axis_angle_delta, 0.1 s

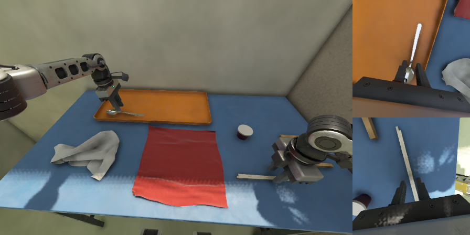R 305 -303 38, 0 0 -100, -100 1 0, 28. L 589 295 55, 0 -14 -99, -100 1 0, 24. Base. Camera 121 4 464, 70 3 -71, 4 -100 0

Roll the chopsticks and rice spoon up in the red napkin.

right position: 0.0 0.0 -1.4; rotation: -0.01 1.00 -0.02 0.1
left position: 0.1 -0.1 -1.7; rotation: 0.16 0.99 -0.03 0.1
base: 0.0 0.0 0.0
